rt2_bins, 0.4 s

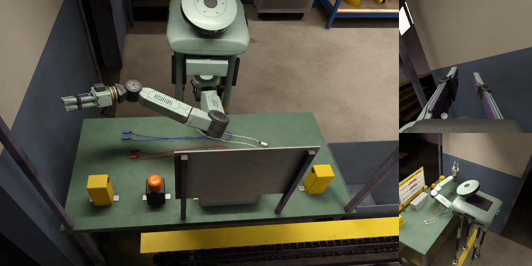R 606 -523 398, 47 -87 17, -82 -50 -27, 32. Base. Camera 1387 -95 1187, -64 5 -77, 1 100 5

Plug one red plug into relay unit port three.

0 127 152 78 171 160 156 188 128 128 128
